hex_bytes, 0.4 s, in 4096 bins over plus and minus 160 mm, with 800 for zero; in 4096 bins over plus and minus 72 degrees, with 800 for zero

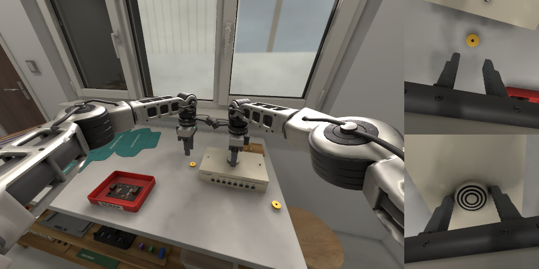R 128 346 437, 0 100 0, 24 0 97, 62. L -56 336 482, 0 100 0, -23 0 -97, 38. Base. Camera 428, 0 48 88, 100 0 0

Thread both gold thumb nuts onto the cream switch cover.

7337567067FE7FD5A5A8085E7FF816800800800A81800800800
